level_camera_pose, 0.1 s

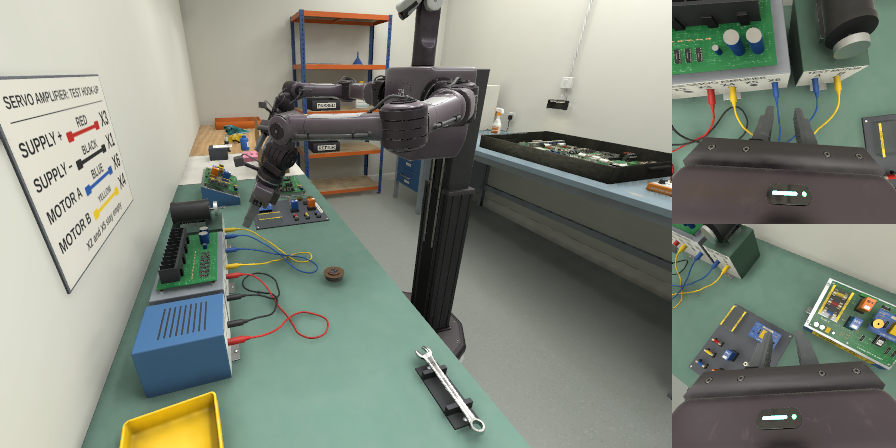R -297 279 1293, -41 74 -53, -79 0 61, 32. L -241 371 813, -49 87 -6, -12 0 99, 28. Base. Camera 505, 0 43 91, 100 0 0
R426570573459574447421500561032 L440593453451587494488500599028 B500500500

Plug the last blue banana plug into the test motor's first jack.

L449586444446584500500500600028
